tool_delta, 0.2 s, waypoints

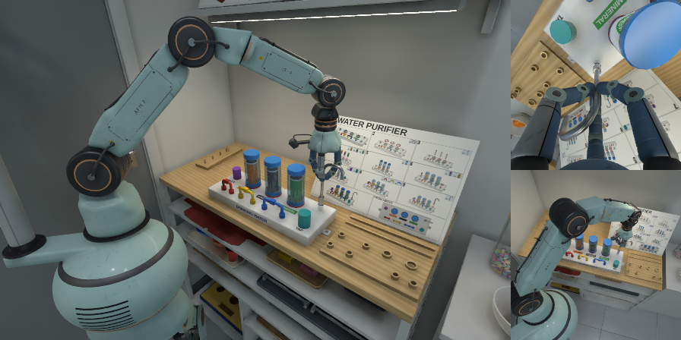R 179 430 731, 1 100 -2, 40 2 92, 3, tips 0 -9 145, 9 4 145, -9 4 145. Base. Camera 591, -3 48 88, 100 5 0

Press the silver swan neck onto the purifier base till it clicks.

R500500497500500500497t500505498i494497497m506497497 B500500500
